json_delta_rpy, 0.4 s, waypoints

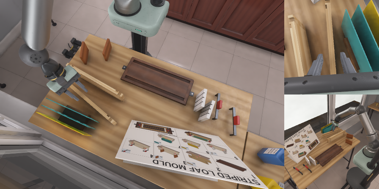R 634 55 112, 12 41 -90, 96 -27 0, 42. Base. Camera 721 383 701, -31 -12 -94, -40 92 1

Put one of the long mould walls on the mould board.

{"arm": {"position": {"x": 5.5, "y": 22.0, "z": -46.9}, "rotation": {"roll": 0.0, "pitch": 0.1, "yaw": 0.5}}}
